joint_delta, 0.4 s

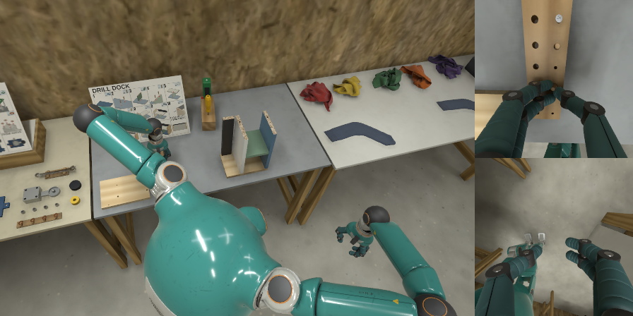R joints 120 87 -117 122 -74 68 -41, 369 -302 194, 0 1 -100, 0 -100 -1, 36, tips 0 -27 145, 12 26 147, -12 26 146. L joints 82 124 -120 120 -88 46 -25, 178 544 49, 0 -1 -100, 86 -51 0, 0, tips 0 8 146, 12 -10 147, -12 -4 146. Torso joints 486. Base. Camera -230 -227 1235, 46 36 -81, 69 -73 7

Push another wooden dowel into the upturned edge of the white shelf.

Rt500500500i500500500m500500500 Lt500496498i500506498m500501500 B500500500
